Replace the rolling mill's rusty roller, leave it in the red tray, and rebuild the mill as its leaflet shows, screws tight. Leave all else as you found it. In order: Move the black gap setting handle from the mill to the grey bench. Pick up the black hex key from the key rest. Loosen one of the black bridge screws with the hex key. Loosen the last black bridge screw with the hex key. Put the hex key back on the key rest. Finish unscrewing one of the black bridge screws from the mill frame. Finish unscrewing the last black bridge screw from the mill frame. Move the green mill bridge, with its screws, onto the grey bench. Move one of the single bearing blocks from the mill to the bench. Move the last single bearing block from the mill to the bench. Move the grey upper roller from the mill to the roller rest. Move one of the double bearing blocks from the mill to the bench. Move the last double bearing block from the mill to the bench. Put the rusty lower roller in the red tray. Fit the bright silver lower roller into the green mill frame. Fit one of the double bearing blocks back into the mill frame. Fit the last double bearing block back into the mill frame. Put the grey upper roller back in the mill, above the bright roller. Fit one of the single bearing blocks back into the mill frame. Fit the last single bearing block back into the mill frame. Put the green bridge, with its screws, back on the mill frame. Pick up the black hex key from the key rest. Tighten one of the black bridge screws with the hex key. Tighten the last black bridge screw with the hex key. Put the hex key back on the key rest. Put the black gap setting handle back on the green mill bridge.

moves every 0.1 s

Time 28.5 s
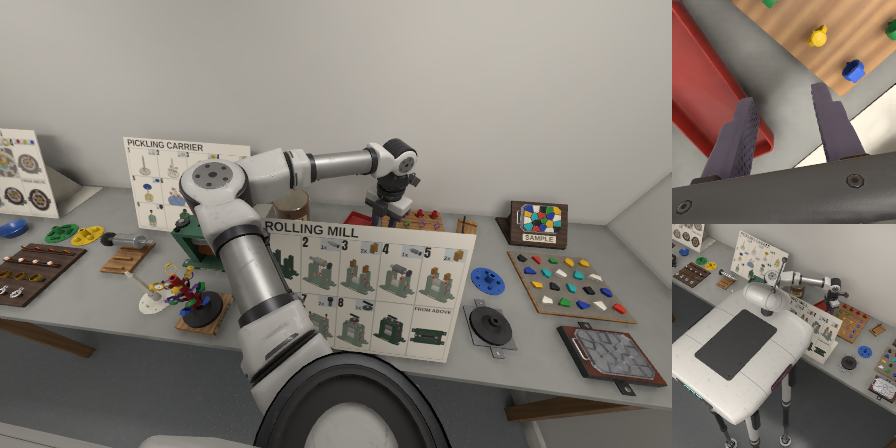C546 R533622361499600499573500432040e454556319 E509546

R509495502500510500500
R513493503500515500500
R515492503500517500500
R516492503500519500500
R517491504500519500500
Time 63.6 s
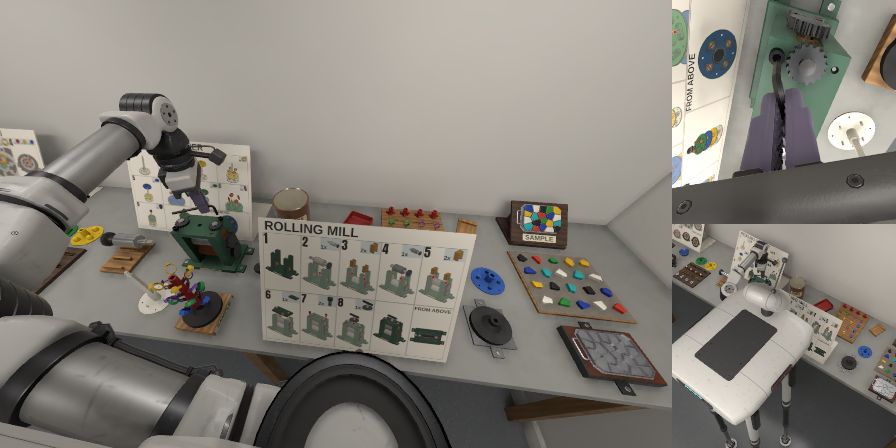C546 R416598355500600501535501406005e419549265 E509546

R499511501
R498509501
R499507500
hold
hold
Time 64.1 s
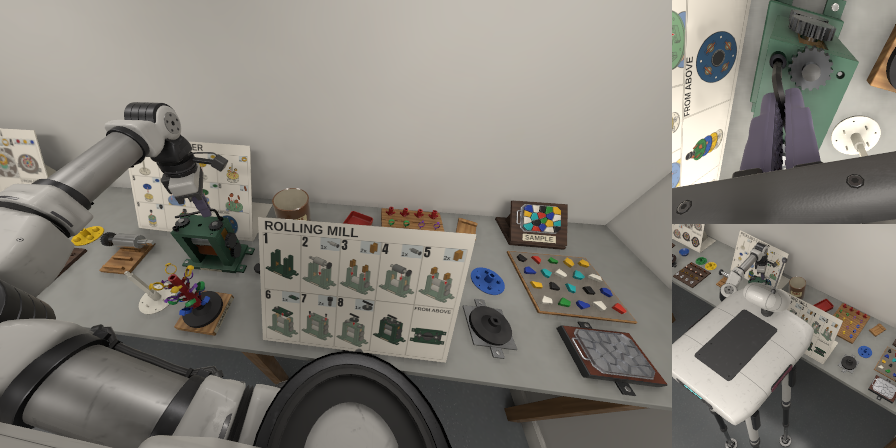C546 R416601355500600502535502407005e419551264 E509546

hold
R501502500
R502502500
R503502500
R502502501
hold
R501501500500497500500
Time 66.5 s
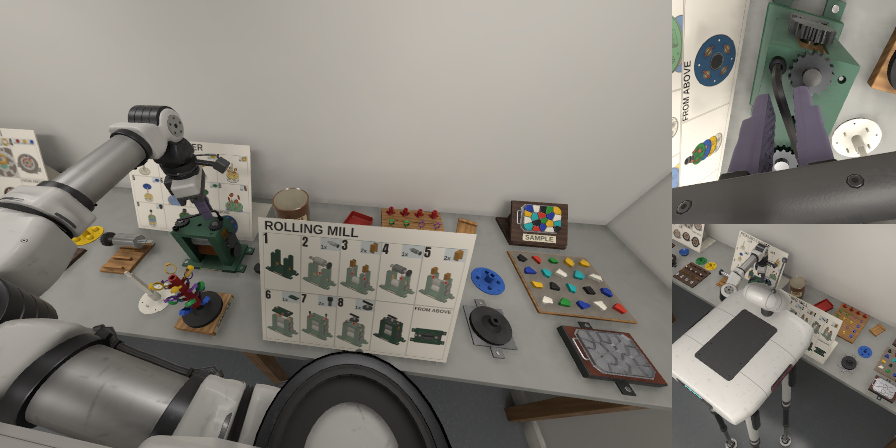C546 R416602355500600501535501406016e418551265 E509546

hold
R499498500
R497491503
R494484507
R487490513499500500500
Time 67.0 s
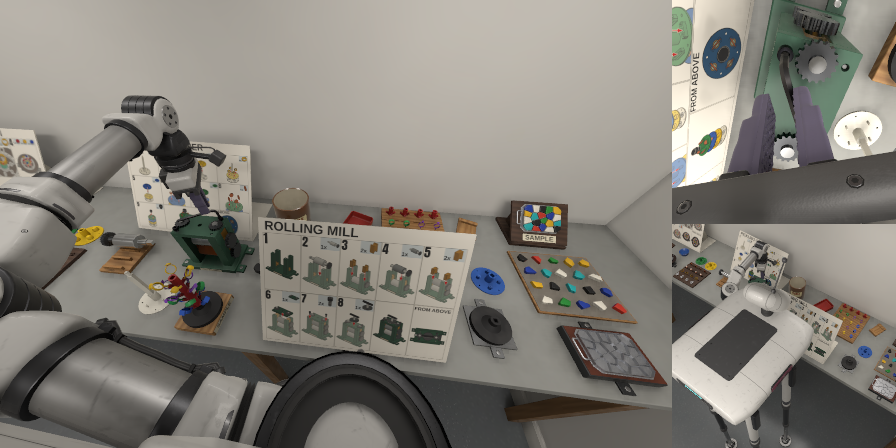C546 R414598357500600501535501406016e419550266 E509546

R482501518499500500484
R485514512
R493519503
R498514498
hold
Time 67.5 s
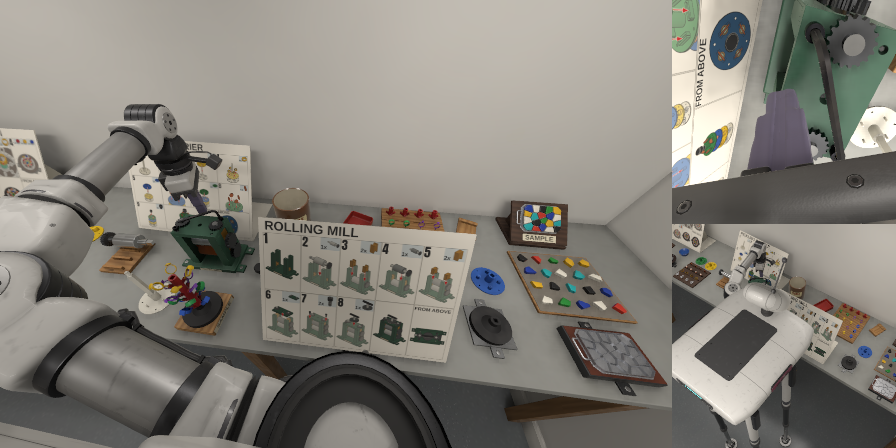C546 R409604361500600500535500406000e420553272 E509546

hold
hold
hold
hold
R500500485500501500500
R503500469500502500500
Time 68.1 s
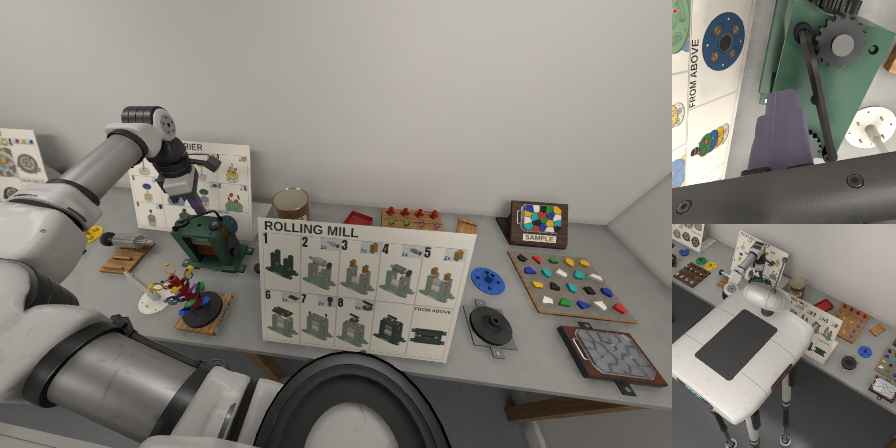C546 R409604357499600500534500406000e419553269 E509546

R515499461500503500500
R530500465500504500500e496491464
R543500482500504500500e500490482
R548500502499504500500
R541500524499504500500
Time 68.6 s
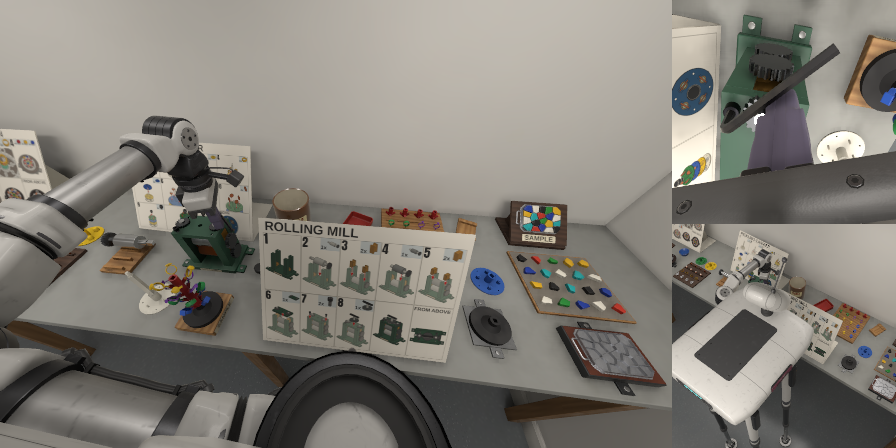C546 R428604348499600500527500404000e418550257 E509546

R528501539500504499500
R507500546500504499500
R486500545500504500500
R467500533500504500500
R455501516500504500500
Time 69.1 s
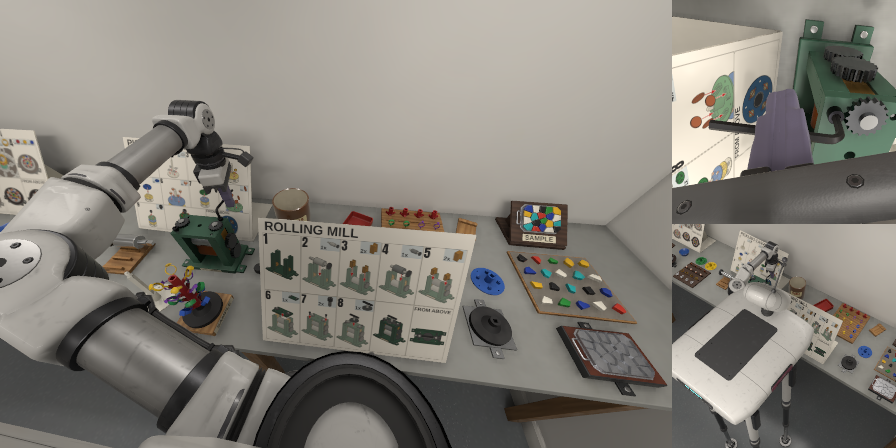C546 R423604368500600499520499402000e422552277 E509546

R453500493501504500500
R459500474501504500500
R476499459501504501500
R496499453500504501500
R518499457500504500500
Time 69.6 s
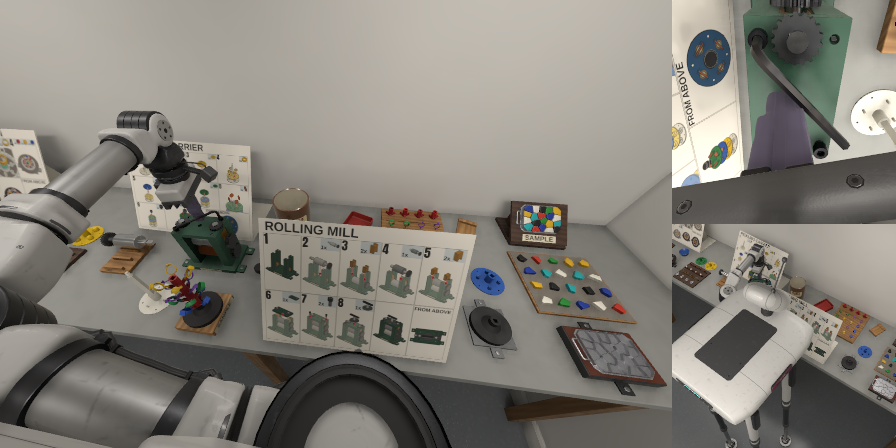C546 R411604352499600500513501401000e418553264 E509546

R535500468500504500500
R545501488499504500500
R547500509499504500500
R538500530499505499500
R522500543500504499500
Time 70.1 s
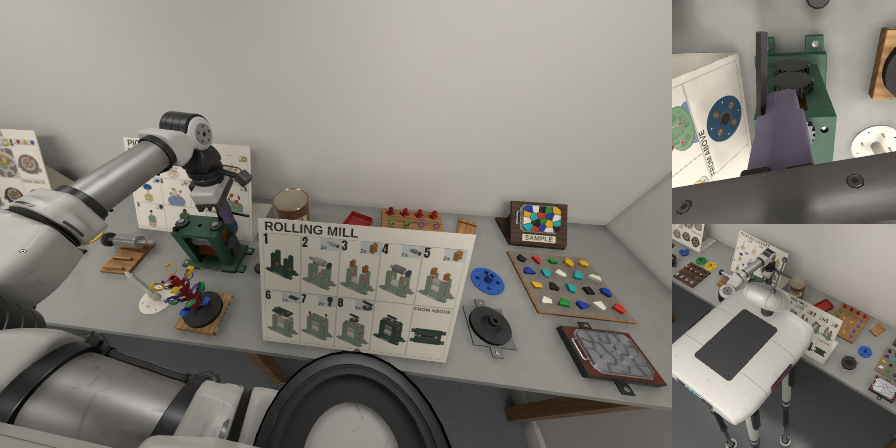C546 R432604354500600500505500400000e418551262 E509546

R500501546500504499500
R480500542500504500500
R462500527500504500500
R453500509501504500500
R454501486501504500500
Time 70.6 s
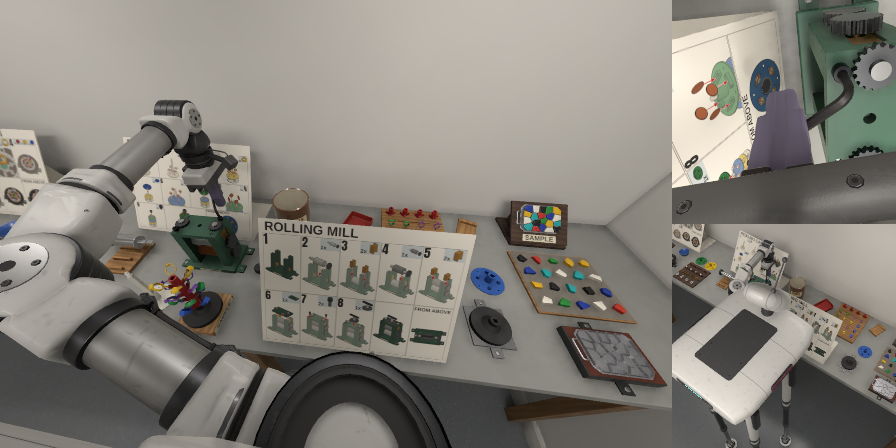C546 R417604368500600500498500400000e422554278 E509546

R463500468500504501500
R482499456500504501500
R503499453500504501500
R525500461500504500500
R540500474500504500500
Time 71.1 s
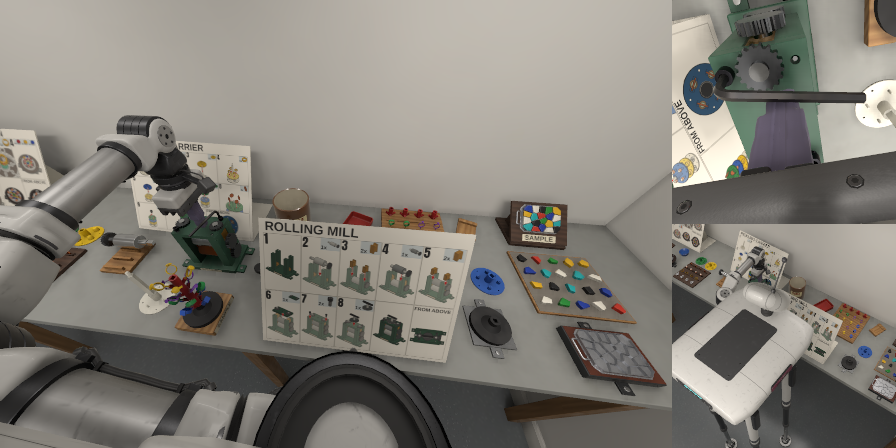C546 R416604347500600500490500400000e417553258 E509546

R547500496500504500500
R545500516499504500500e505493520
R533500535499504499500e508496538
R516500546500504499500
R493501546500504499500
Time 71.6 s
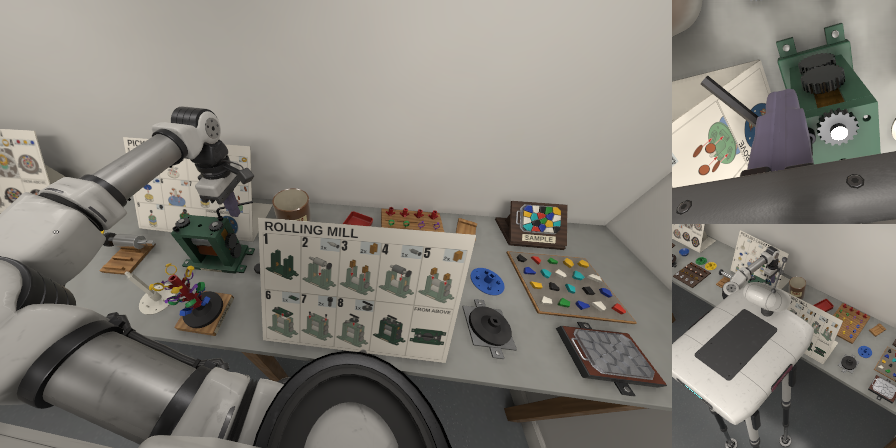C546 R432604358500600500484500401000e419552269 E509546

R473500539500504500500
R458500521500504500500
R452500501501504500500
R457500479501504500500
R468500463501504501500
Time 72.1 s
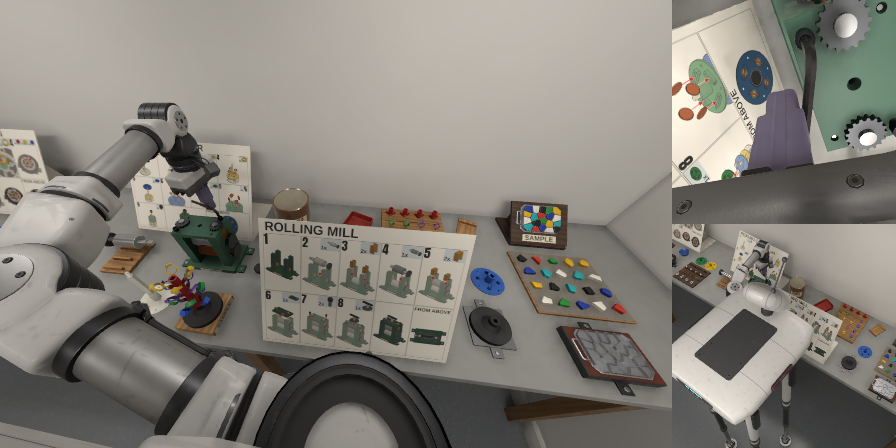C546 R412604363500600500476500403000e421555275 E509546

R490500454500504501500
R510499454500504501500
R530499465500504500500
R543500481500504500500
R548501503499504500500
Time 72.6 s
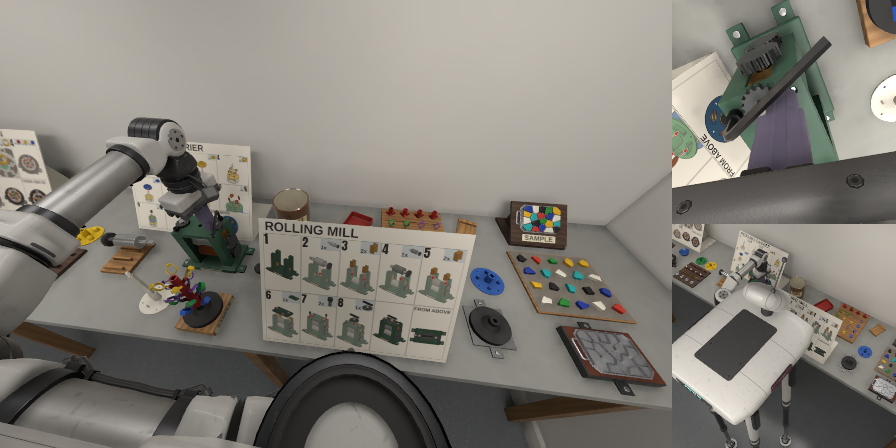C546 R423604346499600501469500405000e416553256 E509546

R543500523499503500500
R527500539
R507500547
R485501544500500499500
R469501535
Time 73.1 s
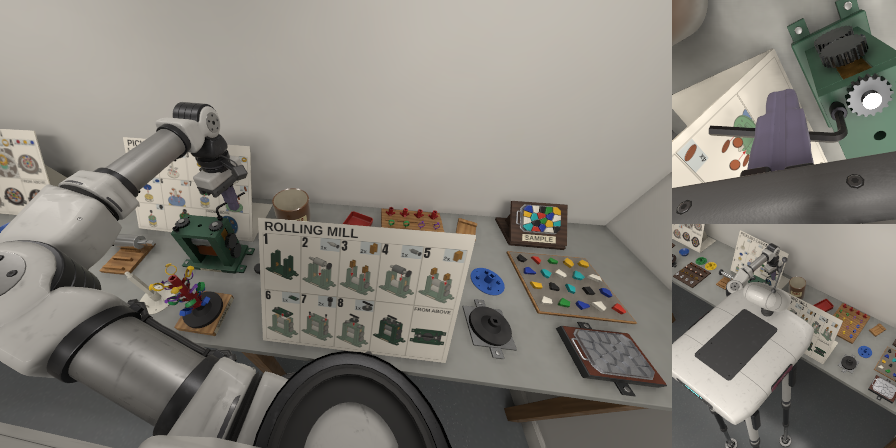C546 R428604366500600500467500406000e421553275 E509546

R461500518
R462500503
R469500492
R477500488
R486500490
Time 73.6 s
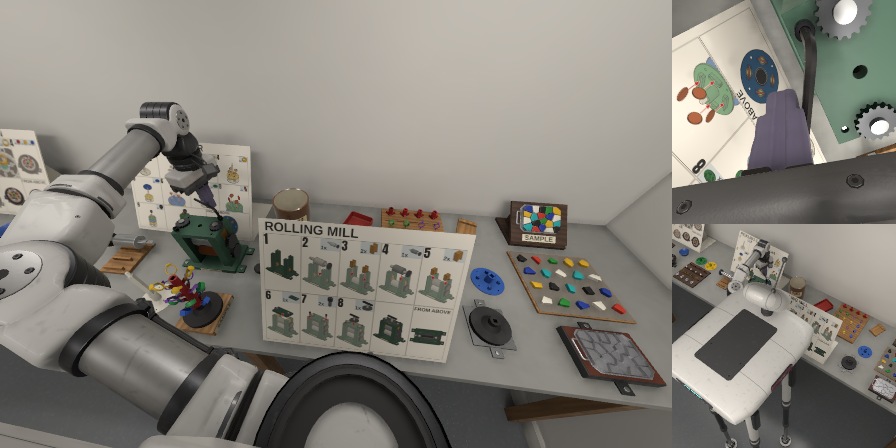C546 R412604366500600500467500406000e421555277 E509546

R494500494
hold
hold
hold
R502491502
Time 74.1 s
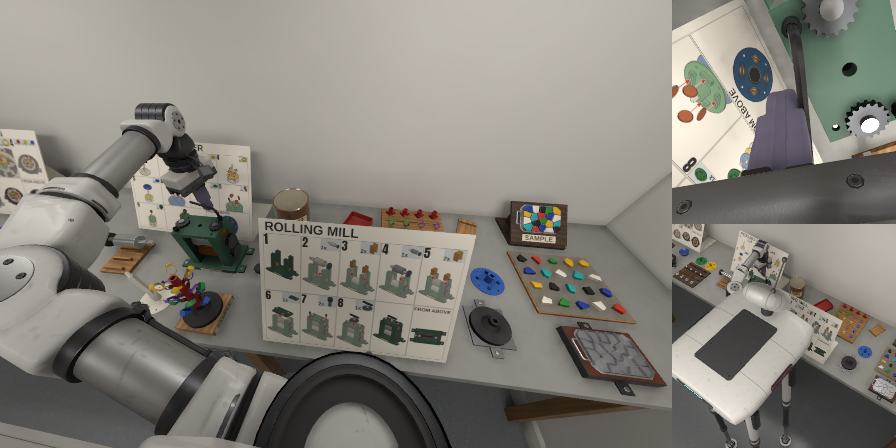C546 R411604365499600500467500406000e420555275 E509546

R504481503
R505474498500500498500
R506475490499500497518
R507484482498500496500
R508492479498500495500
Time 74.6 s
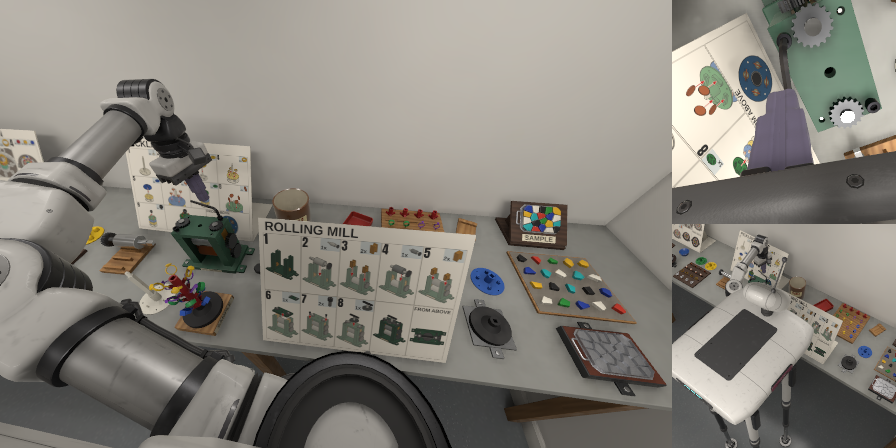C546 R415594360504600499467500406000e421551274 E509546

R505498486
R502500495499500498500
hold
hold
hold
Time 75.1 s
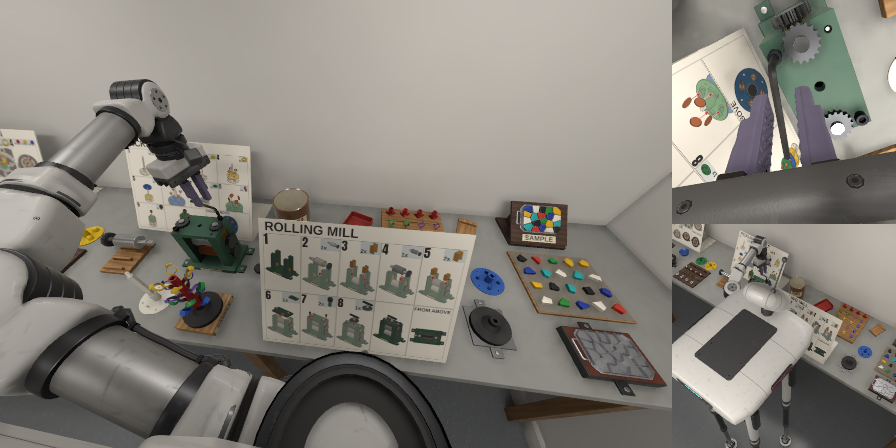C546 R415593358507600498467500406018e420551271 E509546

hold
hold
R500506502500505500500
R501513504500509500500
R501519504500507500500
R501520503500504500500
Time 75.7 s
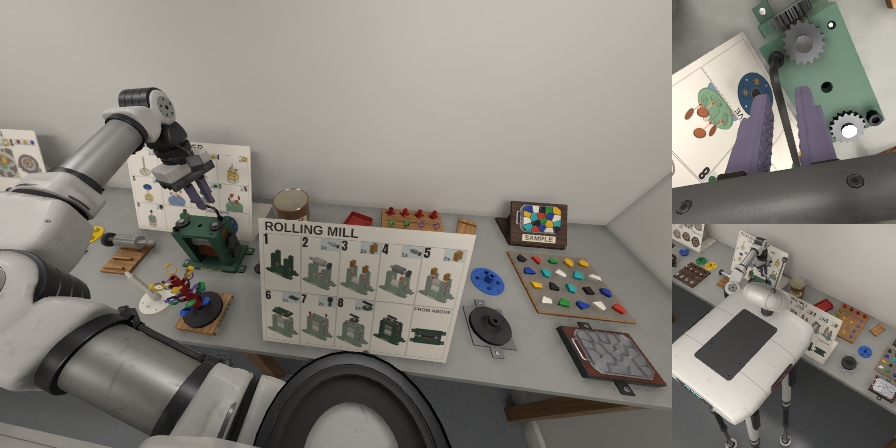C546 R416598359507600497459500409018e420554272 E509546

R500513501
hold
hold
R500500500500500500482
hold
hold
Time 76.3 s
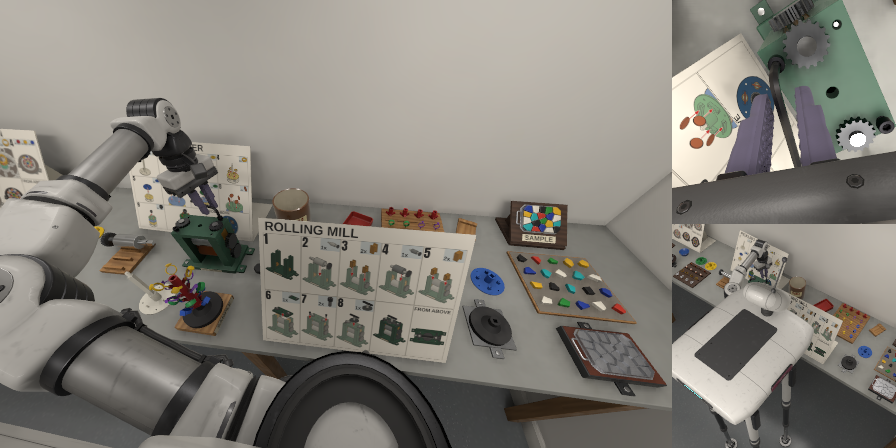C546 R416601360506600497458500409017e419555272 E509546

hold
hold
hold
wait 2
R501498500502500503500
R501496499503500506500
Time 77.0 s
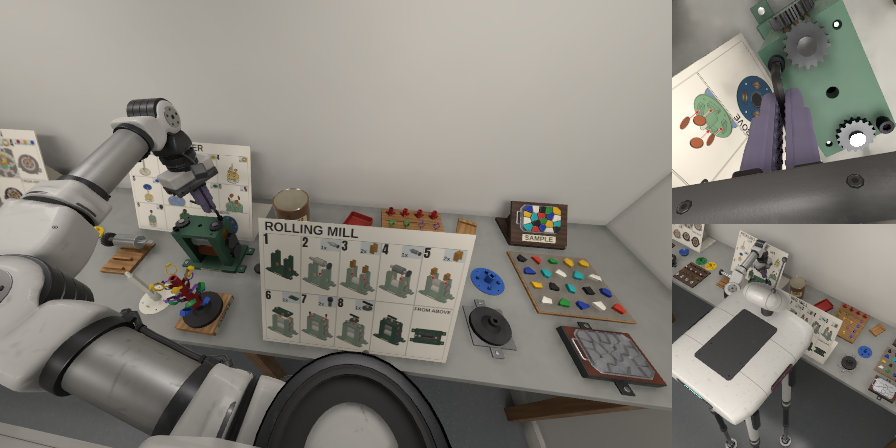C546 R416601360505600498458500409005e419555271 E509546

R501491499503500505500
R503487500501500502500
R514487501500503501500
R529489503501506500500
R542493504501509499500e504492502
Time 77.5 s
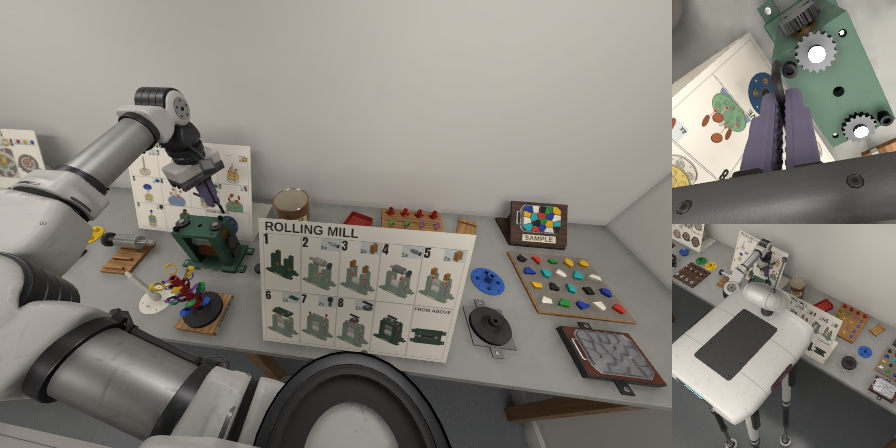C546 R422596360500600501454501411005e420551270 E509546

R550496504501511499500
R554499504501513498500
R555499505501514497500
R554500505501513497500
R554500505501513498500
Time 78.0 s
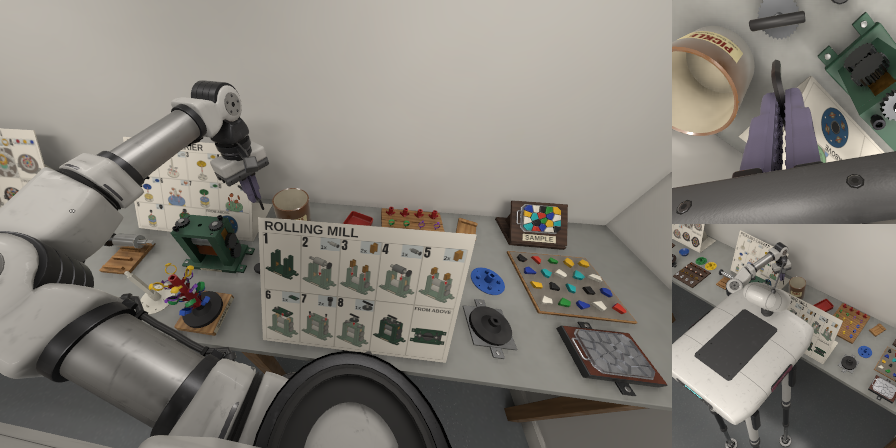C546 R450594362503600502435504424005e422549275 E509546

R554500504501513498500
R555500504501513498500
R554500505501513498500
R554500505501513498500
R554500504501512497500
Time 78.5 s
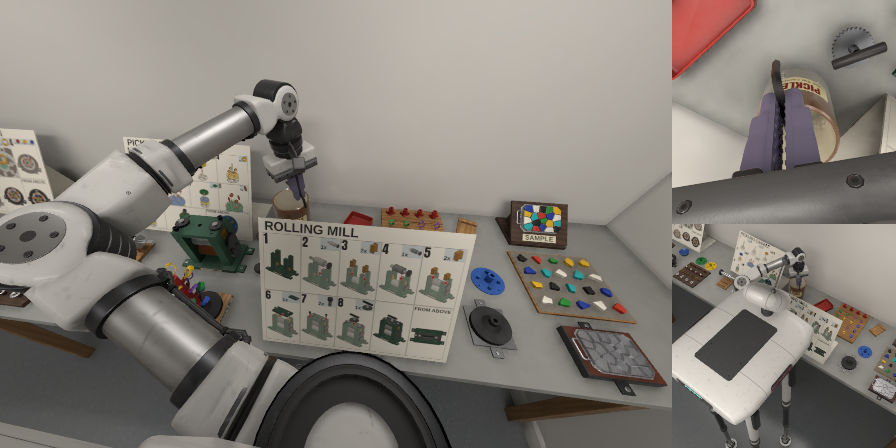C546 R479594365507600503419507442005e428549287 E509546

R555500504502512497500
R554500504502513498500
R554500505501513498500e522496528
R554500505501512498500e524497528
R554500504501512498500
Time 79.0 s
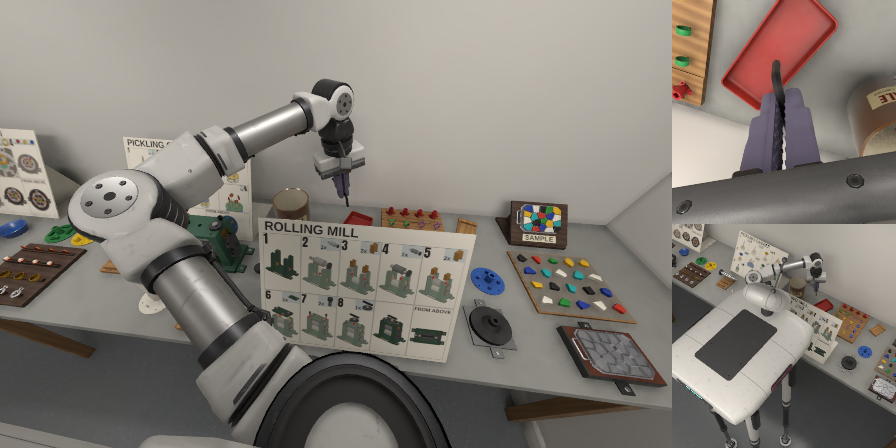C546 R508595367511599503408512462005e438549302 E509546

R554500504501513498500
R554500504501513498500
R555500504501512498500
R554500504502512497500
R554500504502513497500
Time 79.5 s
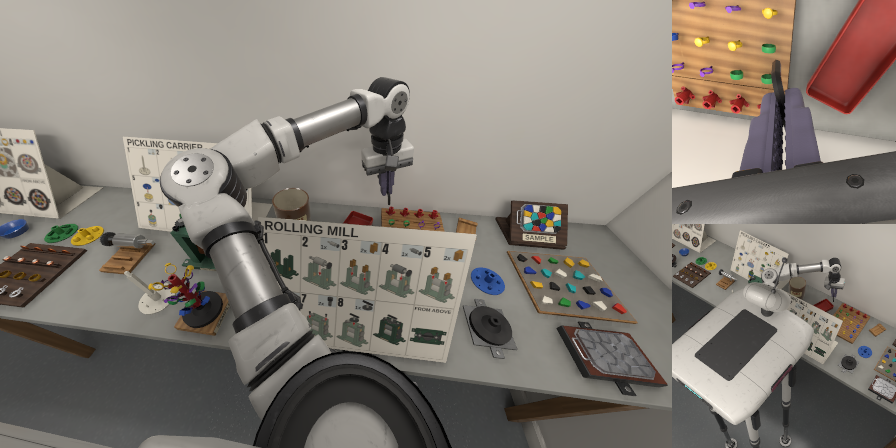C546 R536594370515599501403516484005e454550317 E509546

R554500504501513498500
R554500504501513498500
R554500504501512498500
R554500504500512498500
R554500503500513497500
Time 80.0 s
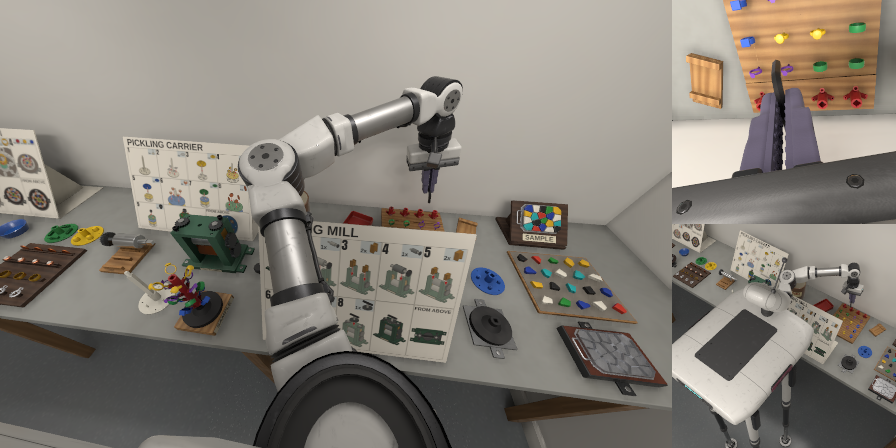C546 R565594372519598498402519507005e477553328 E509546

R554500503500513497500
R554500503500512498500
R554500503500512498500
R554500504500513497500
R553500504500513497500
